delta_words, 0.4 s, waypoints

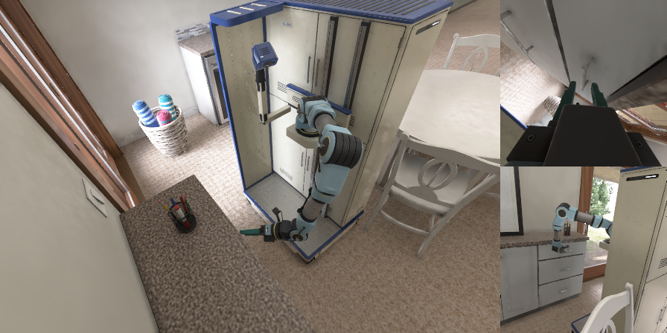R -120 902 494, -91 37 20, -41 -87 -28, 30. Camera 972, -8 71 70, 99 11 0

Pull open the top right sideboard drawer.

R left 37 down 14 away 12 tipleft 1
